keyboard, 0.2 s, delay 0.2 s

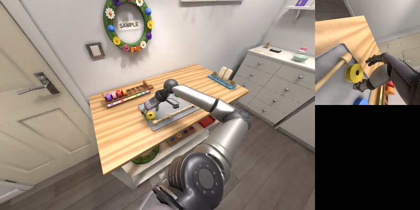R -40 462 397, -11 96 24, -91 0 -42, 64, tips 13 1 105, 20 78 105, 6 78 105, -8 34 55. Base. Head -50 45. Camera 518, 0 71 70, 100 0 0

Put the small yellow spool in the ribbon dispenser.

> a1 f1 w1
